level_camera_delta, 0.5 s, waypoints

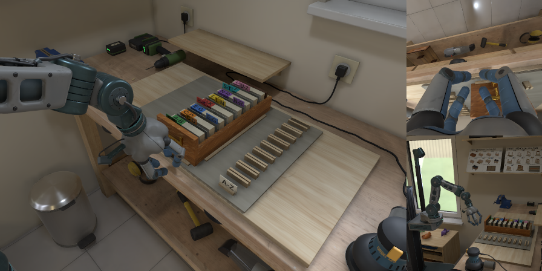R -91 518 494, 31 92 22, 13 -27 95, 32, tips 0 -22 157, 28 0 159, 0 29 157, -29 0 158. Base. Camera 604, 1 65 76, 100 -2 0

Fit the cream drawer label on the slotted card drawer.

R601491463487545528501t500500500i500500500m500500500r500500500 B500500500
